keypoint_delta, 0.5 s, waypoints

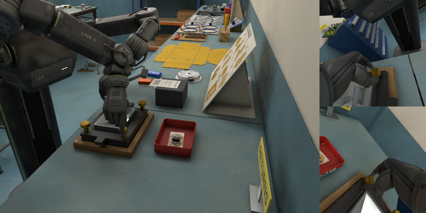R -108 394 608, 0 100 0, 2 0 -100, 15, tips 16 21 104, 13 59 105, 6 38 52, -9 36 47, -18 35 43. L -177 395 804, 0 100 -1, 96 0 29, 11, tips 10 -25 103, 12 -59 106, 6 -38 53, -8 -36 47, -18 -35 43. Base. Camera 473, 0 47 88, 100 1 0

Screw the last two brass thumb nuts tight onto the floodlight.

R494465490481499512518500490t498490500i500509500m500498509r500498504l500499504 L518461510511500522490500484t503514501i501490500m499502509r500502507l501503505 B500500500
